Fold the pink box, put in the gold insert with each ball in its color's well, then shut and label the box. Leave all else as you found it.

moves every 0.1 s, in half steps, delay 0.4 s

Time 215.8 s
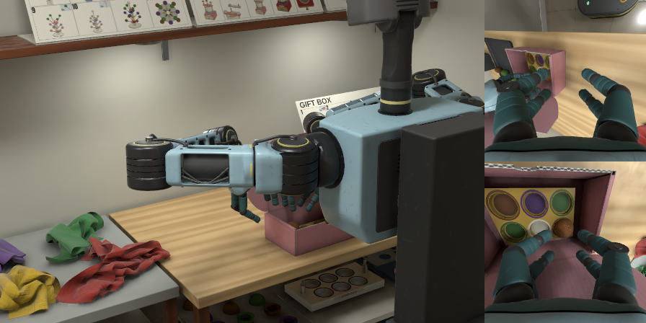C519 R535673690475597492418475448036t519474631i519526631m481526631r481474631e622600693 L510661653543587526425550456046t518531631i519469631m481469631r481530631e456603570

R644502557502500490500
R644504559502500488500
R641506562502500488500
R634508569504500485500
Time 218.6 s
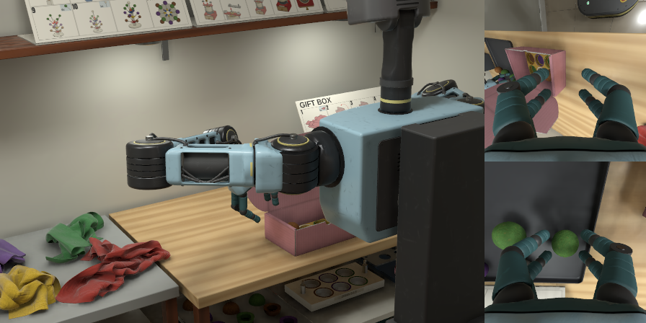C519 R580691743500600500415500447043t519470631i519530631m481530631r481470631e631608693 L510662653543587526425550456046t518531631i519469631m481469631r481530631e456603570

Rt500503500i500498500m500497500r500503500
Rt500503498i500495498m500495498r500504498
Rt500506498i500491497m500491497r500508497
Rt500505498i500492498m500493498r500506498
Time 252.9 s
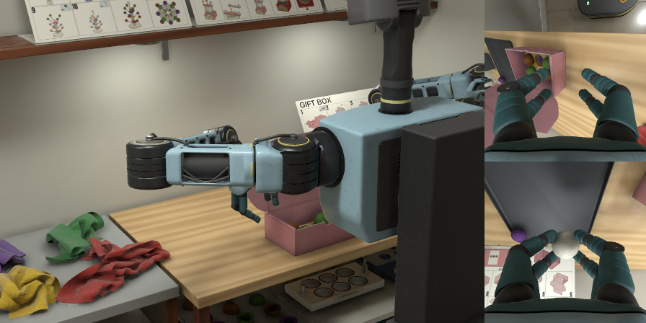C519 R590665742486596524415501447023t519481631i519520631m481519631r481481630e657595685 L510661653543587526425550456046t518531631i519469631m481469631r481530631e456603570

R417508395487498492500e430478535
R398508416487498494500e403474543
R385506433487498494500
R378506442489500496500
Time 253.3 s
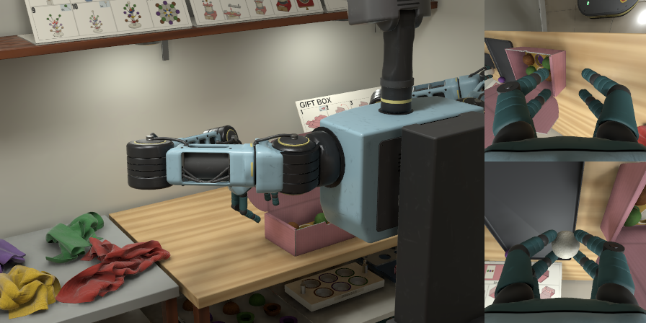C519 R586667720489598519415501448023t519481631i519520631m481519631r481481630e662596682 L510661653543587526425550456046t518531631i519469631m481469631r481530631e456603570

R376504446489500496500
R375504446491500495500
R375504448491500495500
R381504451491500497500
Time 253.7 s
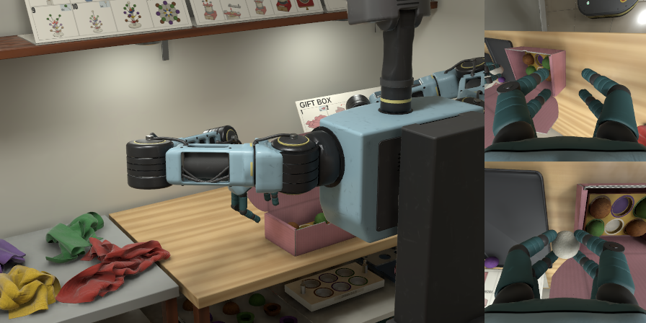C519 R570668706494599512415501447023t519481631i519520631m481519631r481481630e649592688 L510662654543587526425550456046t518531631i519469631m481469631r481530631e456602570

R413502463e408504496
R452500477
hold
Rt500506498i501490497m501491497r501508497
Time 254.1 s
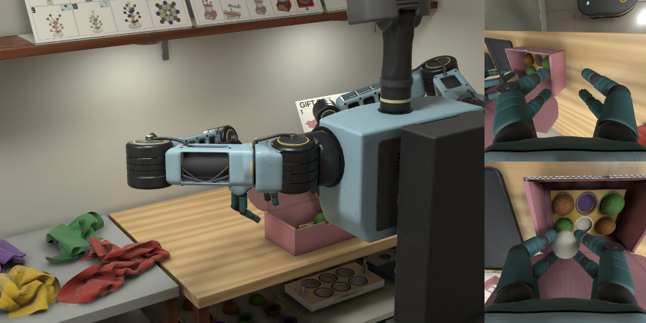C519 R550669698497600507415501447023t519481631i519520631m481519631r481481630e628592692 L510662653543587526425550456046t518531631i519469631m481469631r481530631e456602570

Rt500505499i501491498m501492498r501506498
Ri501491498m501492498r501506498
Ri501491498m501492498r501506498
Ri501492497r501507498
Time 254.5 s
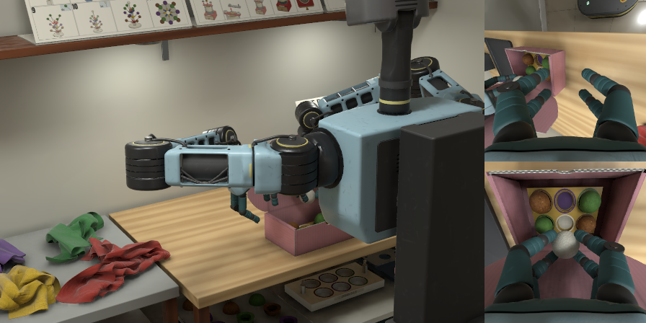C519 R542669695498600505415501447023t519481631i519520631m481519631r481481630e617592691 L510662653543587526425550456046t518531631i519469631m481469631r481530631e456603570

R502500500
hold
hold
R502530500
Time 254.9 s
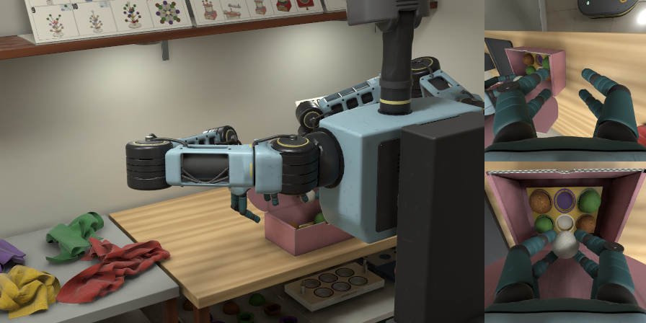C519 R542669695497600505415500447023t519480631i519520631m481519631r481481630e617592691 L510662653543587526425550456046t518531631i519469631m481469631r481530631e456603570

R502562500
R502590500500498500500
R502598502t499507498i501490497m501491497r501508497
R502586502i501489497m501490497r501509497
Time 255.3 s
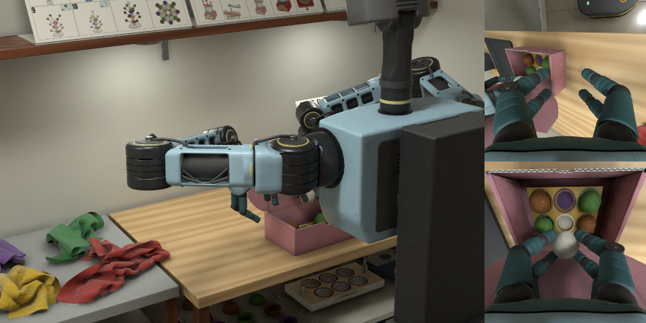C519 R542670695497600505415500447023t519480631i519520631m481519631r481481630e617592692 L510662653543587526425550456046t518531631i519469631m481469631r481530631e456603570

R502568500t500506499i501491498m501492498r501507498
R502540500t500502499i500497499m500497499r500502499
Rt500499500i500501500m500501500r500499500
Rt500497500i500503500m500503500r500497500
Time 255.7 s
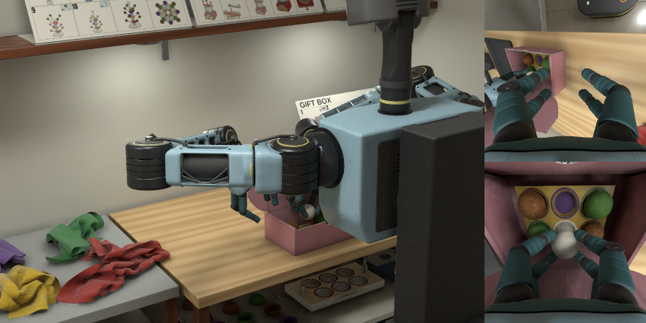C519 R542683695498600504415500447023t519480631i519520631m481519631r481481630e615598692 L510662653543587526425550456046t518531631i519469631m481469631r481530631e456603570

Rt500495500i500505500m500505500r500495500
Rt500494500i500506500m500506500r500494501
Rt500496500i500504500m500504500
Rt500499500i500501500r500498500
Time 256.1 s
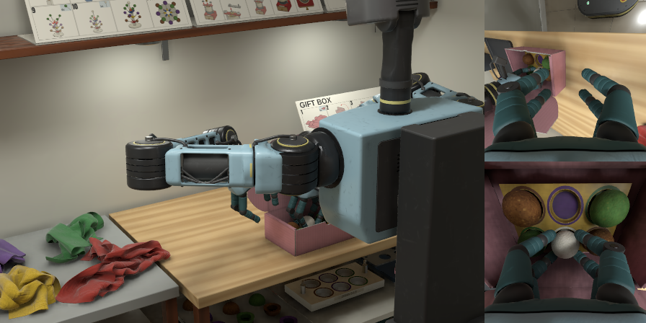C519 R542690695497600505415500447026t519479631i519521631m481521631r481480631e613602692 L510662653543587526425550456046t518531631i519469631m481469631r481530631e456603570

hold
hold
R502468498
R503436495
R503408493
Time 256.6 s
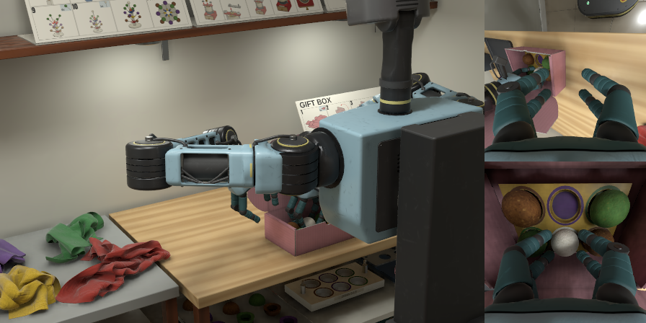C519 R542690695497600505415500447036t519473631i519526631m481526631r481474631e613603692 L510662653543587526425550456046t518531631i519469631m481469631r481530631e456603570

R505398493
R505396493
R512400498500502500500t500496500i500504500m500504500r500496500e517450495
R545430513506510499500
R585464530512520502500
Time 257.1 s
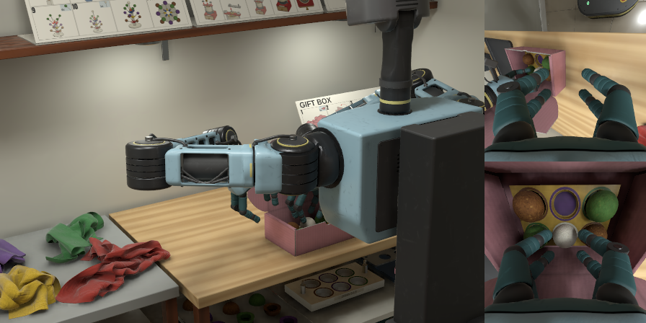C519 R542683695497600505415500447036t519474631i519526631m481526631r481474631e615599692 L510662653543587526425550456046t518531631i519469631m481469631r481530631e456603570

R618490545519528503500
R635502550521532503500
R637506552523532503500
R635508550523532503500
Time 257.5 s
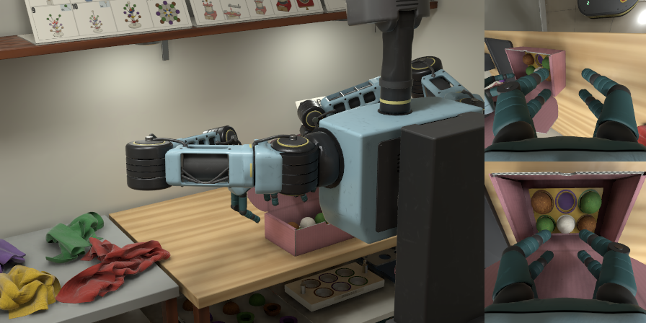C519 R544667695497600506415500448041t519471631i519528631m481529631r481472631e619591692 L510662653543587526426550456046t518531631i519469631m481469631r481530631e456603570

R630508557523532503500
R625510566523534503500e610538463
R611514580522532501500e590546466
R597518593522532501500
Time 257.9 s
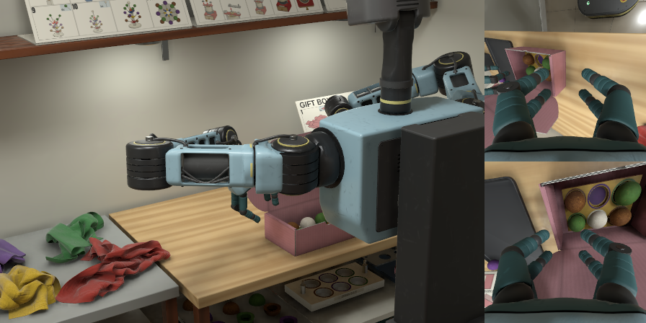C519 R563666703496598517407503462044t519470631i519530631m481530631r481471631e639589690 L510661653543587526425550456046t518531631i519469631m481469631r481530631e456603570

R577520606520528501500
R562522616520526501500
R551524620518524501500
R547524622518524501500
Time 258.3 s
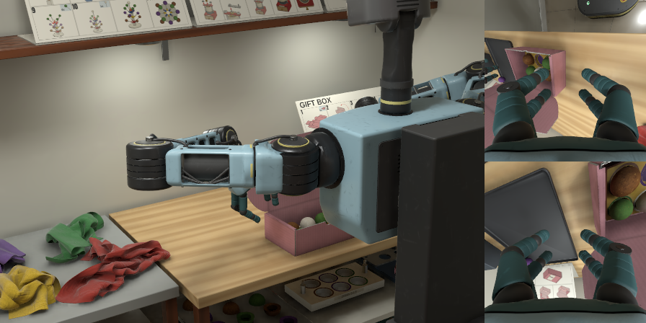C519 R583668714498596529402504480044t519470631i519530631m481530631r481471631e657595685 L510662653543587526425550456046t518531631i519469631m481469631r481530631e456603570

R545522623518524501500
R543522623518524501500
R543522623521524503500
R541522623521522503500
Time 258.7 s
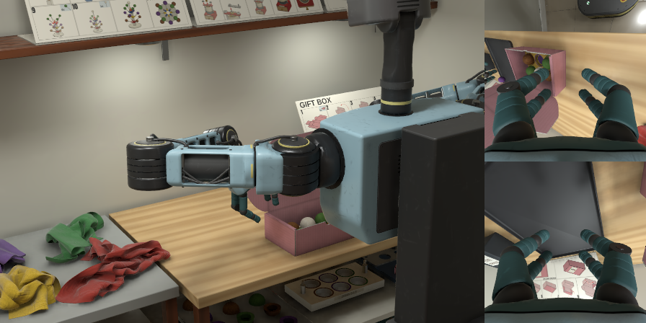C519 R593671729502592538400505493044t519470631i519530631m481530631r481471631e661599683 L510661654543587526425550456046t518531631i519469631m481469631r481530631e456603570

R541524623521522503500
R540522617518522501500
R529514585514516502500
R517506546
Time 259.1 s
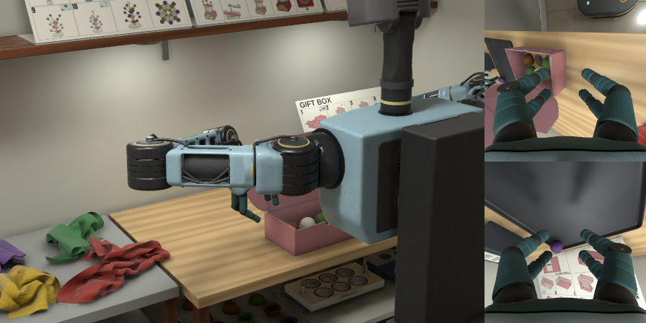C519 R601676752507588546400504509044t519470631i519530631m481530631r481471631e657601685 L510661654543587526425550456046t518531631i519469631m481469631r481530631e456603570

hold
hold
hold
hold
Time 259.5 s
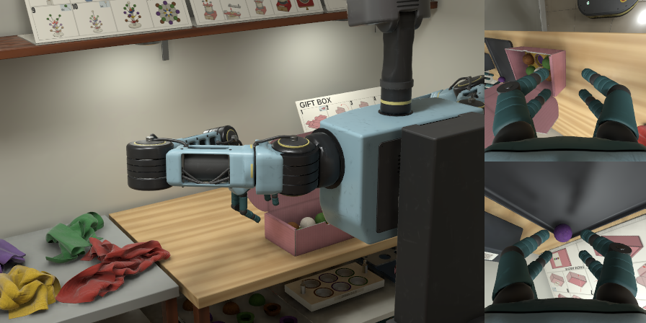C519 R607679771512584553402501521044t519470631i519530631m481530631r481471631e649604689 L510662654543587526425550456046t518531631i519469631m481469631r481530631e456603570

R505522509
R511544521
R514554524
R512550525
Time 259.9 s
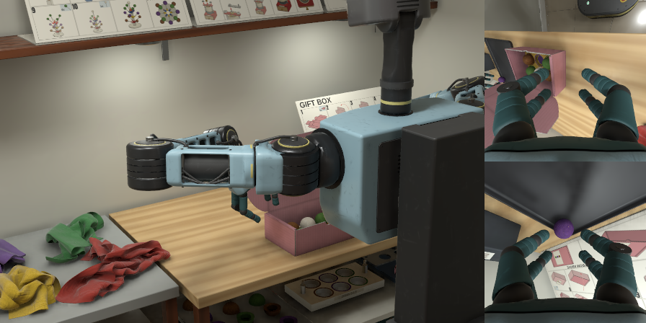C519 R608679773512583554403500522044t519470631i519530631m481530631r481471631e648605689 L510661653543587526425550456046t518531631i519469631m481469631r481530631e456603570

R510542523
R507536521
R504524514
hold
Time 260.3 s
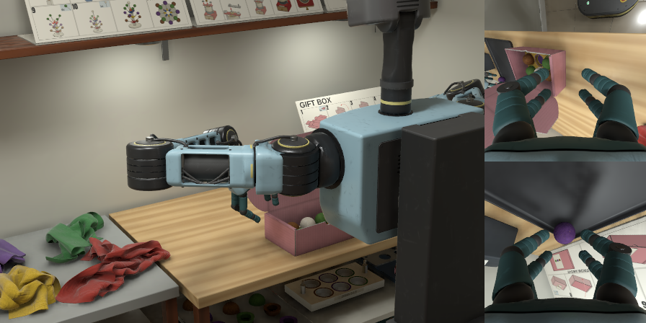C519 R609685776513583554403500522044t519470631i519530631m481530631r481471631e645608690 L510662654543587526425550456046t518531631i519469631m481469631r481530631e456603570

hold
Rt500506500i500494500m500494500r500505500
Rt500513500i500488500m500488500r500511500
Rt500513500i500488500m500488500r500511500
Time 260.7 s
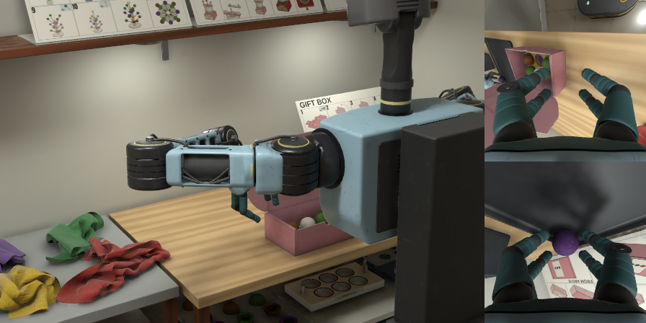C519 R611691780512583554403500522044t519470631i519530631m481530631r481471631e641612691 L510662654543587526425550456046t518531631i519469631m481469631r481530631e456603570

Rt500506500i500494500m500493500r500510500
Rt500501499i500500499m500500499r500504500
Rt500505498i500494498m500495498
Rt500508497i500488496m500489496r500507497
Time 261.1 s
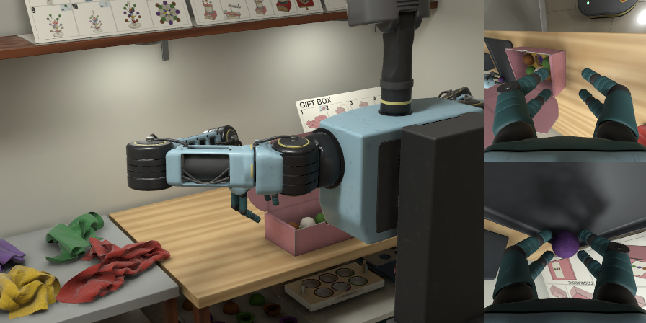C519 R611692780512583555402500522033t519476631i519525631m481525631r481475631e640613691 L510661654543587526425550456046t518531631i519469631m481469631r481530631e456603570

Rt500510497i500485495m500486496r500510496
hold
Ri500487496
hold
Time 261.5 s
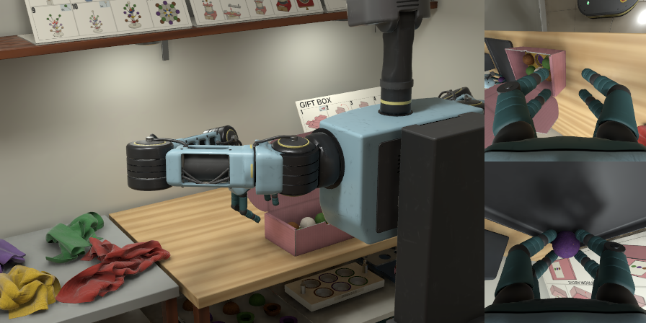C519 R611692780512583555403500522025t519481631i519522631m481522631r481480631e640613691 L510662654543587526425550456046t518531631i519469631m481469631r481530631e456603570

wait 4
R499496496
hold
hold
hold
R499458494
R498420488
R497386482
R496378472498498498500
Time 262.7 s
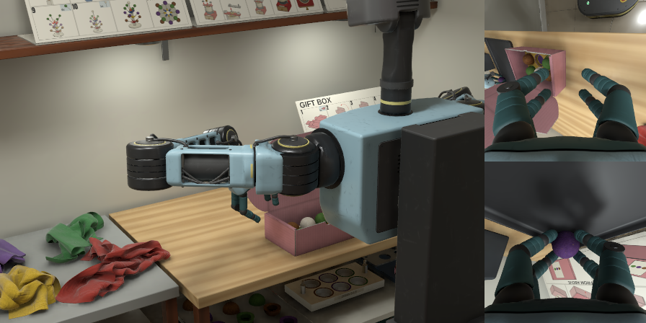C519 R611692780512583555402500522022t519481631i519520631m481520631r481481631e640612691 L510662654543587526425550456046t518531631i519469631m481469631r481530631e456603570

R487388451494494499500
R477404427490488498500
R469436402486484498500e549464478
R462464382483480496500
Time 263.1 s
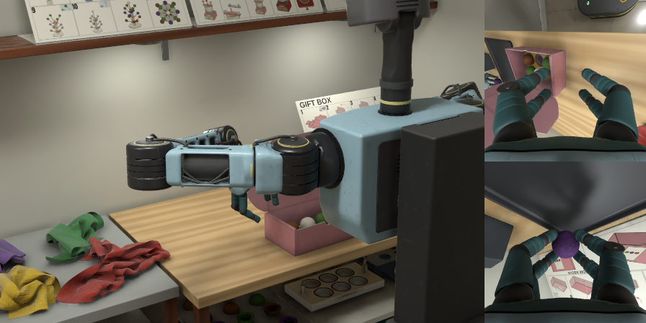C519 R610683779512583555402500522022t519481631i519520631m481520631r481481631e645608690 L510662654543587525425550456046t518531631i519469631m481469631r481530631e456603570

R458488373481478497500
R458500367479476495500
R458504367479474497500
R456506367477474497500
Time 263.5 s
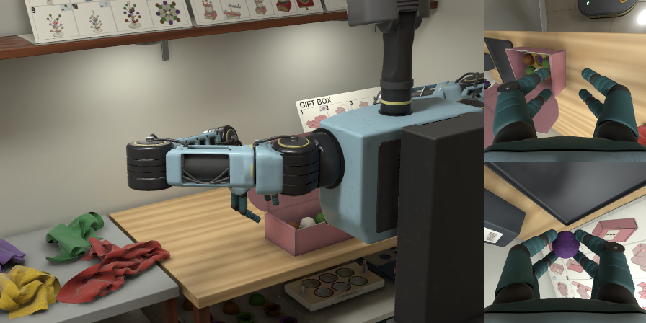C519 R607666770510585552401502517022t519481631i519520631m481520631r481481631e654601687 L510662654543587526425550456046t518531631i519469631m481469631r481530631e456603570

R456506367477474497500
R456508367477476495500
R452506368479474495500
R446506373479474495500e485492508
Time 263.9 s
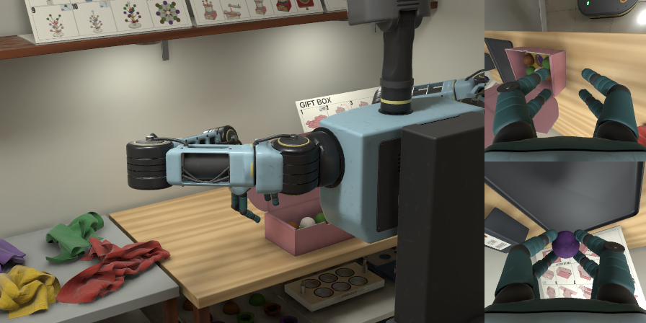C519 R601665749506589545400504504022t519482631i519520631m481520631r481481631e660599683 L510662654543587526425550456046t518531631i519469631m481469631r481530631e456603570

R435506380477474497500e465490520
R427506390477474495500e450486528 Le498506502
R416506401477474495500e432488535
R408506411477474497500e418486535
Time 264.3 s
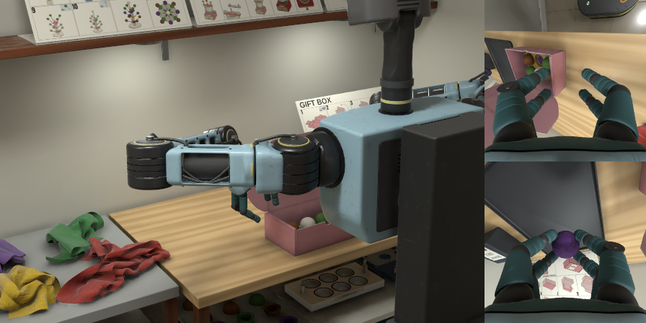C519 R593667728502594535401506489022t519482631i519520631m481520631r481481631e663600682 L510662654543587526425550456046t518531631i519469631m481469631r481530631e456603570

R401504418477474497500r501510496e406490534 Le498500502
R397502423477474497500
R397502423479474497500
R397504423479474497500
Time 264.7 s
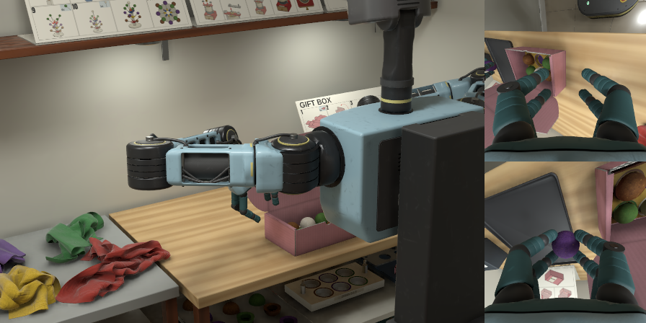C519 R582668710500597524403506475022t519482631i519520631m481520631r481481631e656598686 L510661654543587526425550456046t518531631i519469631m481469631r481530631e456603570

R398504425480474499500
R402504428480476499500
R429502446486482500500
hold
